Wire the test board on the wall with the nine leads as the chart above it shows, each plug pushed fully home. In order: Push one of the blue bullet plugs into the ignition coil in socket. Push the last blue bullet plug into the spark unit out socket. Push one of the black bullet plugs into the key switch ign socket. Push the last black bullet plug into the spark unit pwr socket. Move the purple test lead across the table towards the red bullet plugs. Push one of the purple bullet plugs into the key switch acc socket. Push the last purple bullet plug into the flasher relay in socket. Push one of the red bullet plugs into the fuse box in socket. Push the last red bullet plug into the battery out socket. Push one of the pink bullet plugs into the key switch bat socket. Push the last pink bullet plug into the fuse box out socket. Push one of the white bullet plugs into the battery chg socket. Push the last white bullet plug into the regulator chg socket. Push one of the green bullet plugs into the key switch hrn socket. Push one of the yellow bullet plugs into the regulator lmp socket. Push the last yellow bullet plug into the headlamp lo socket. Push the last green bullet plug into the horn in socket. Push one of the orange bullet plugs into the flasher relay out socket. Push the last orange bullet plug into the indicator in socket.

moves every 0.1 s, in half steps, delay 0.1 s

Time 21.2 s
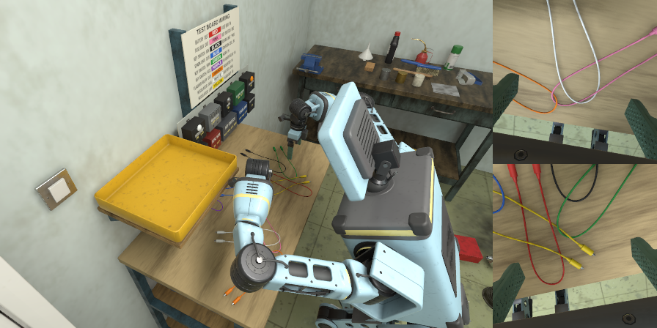C542 R555710501499600500546500589110e627667527 L509711410500600500545500589110e504666334

hold
R500494500e497508502 L500494500e498506504
R500482500e492518505 L500482500e494514506
R500466500e489514505 L500466500e495510508
R500452500501500502500e487506501 L500452500501500502500e496500509
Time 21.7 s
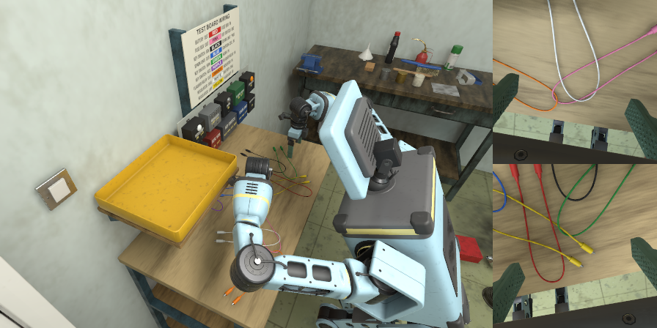C542 R555706501499600500546501589110e626669528 L509706410500600500545500589110e504668335

R502446499e487496499 L502446499e499490510
R500454500e491488496 L500454500e500480507
R500460500e491484496 L500460500e502478506
R500462500e493480497 L500462500e504480507
